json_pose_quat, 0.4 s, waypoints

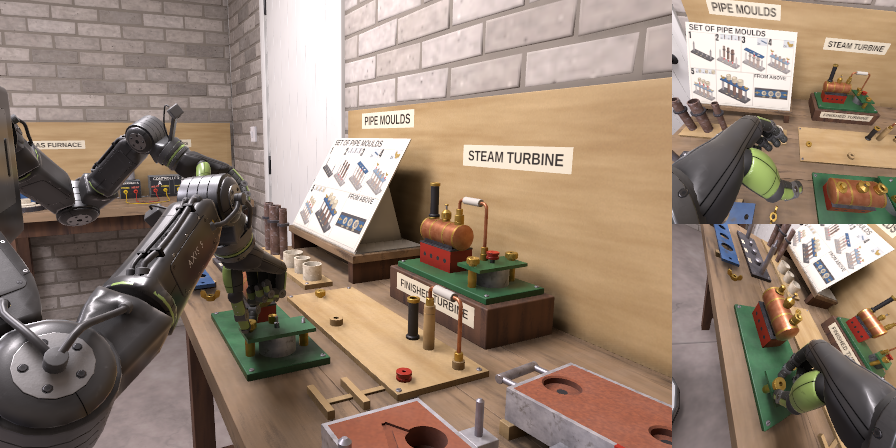R 416 -120 920, 1 0 -100, 70 72 0, 6, tips 12 31 125, 17 61 126, 7 44 70, -9 39 63, -21 41 57. L 457 189 1058, 23 -60 -77, -93 -36 0, 62, tips 15 -8 124, 21 -85 125, 4 -86 126, -13 -86 122, -28 -88 109. Camera 252 -819 1196, 40 90 -18, 91 -41 -1
{"right": {"position": [0.416, -0.120, 0.920], "rotation": [0.003, 0.375, 0.927, -0.001], "gripper": 0.006, "thumb": [0.012, 0.031, 0.125], "index": [0.017, 0.061, 0.126], "middle": [0.007, 0.044, 0.070], "ring": [-0.009, 0.039, 0.063], "little": [-0.021, 0.041, 0.057]}, "left": {"position": [0.457, 0.189, 1.058], "rotation": [0.195, 0.774, -0.533, 0.281], "gripper": 0.062, "thumb": [0.015, -0.008, 0.124], "index": [0.021, -0.085, 0.125], "middle": [0.004, -0.086, 0.126], "ring": [-0.013, -0.086, 0.122], "little": [-0.028, -0.088, 0.109]}}

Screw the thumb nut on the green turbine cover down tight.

{"right": {"rotation": [-0.001, 0.376, 0.927, 0.003], "gripper": 0.012, "thumb": [0.016, 0.027, 0.125], "index": [0.015, 0.066, 0.126], "middle": [0.007, 0.044, 0.069], "ring": [-0.009, 0.040, 0.062], "little": [-0.021, 0.041, 0.056]}, "left": {"position": [0.457, 0.188, 1.058], "gripper": 0.063, "little": [-0.027, -0.087, 0.109]}}
